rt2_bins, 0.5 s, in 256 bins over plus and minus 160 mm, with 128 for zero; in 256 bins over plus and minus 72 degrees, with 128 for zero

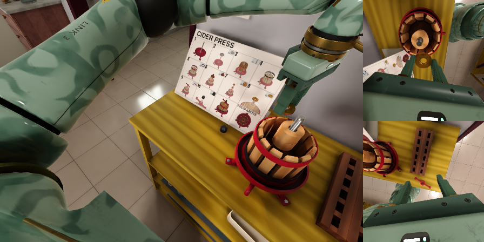R 443 -328 1132, 25 8 -97, 28 -96 -1, 66. L 506 2 1070, -1 0 -100, -91 40 1, 41. Base. Camera 148 43 1329, 55 37 -75, 55 -83 0

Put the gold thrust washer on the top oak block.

0 128 128 128 128 128 128 102 128 124 133 128 128 128 252 128 128 128
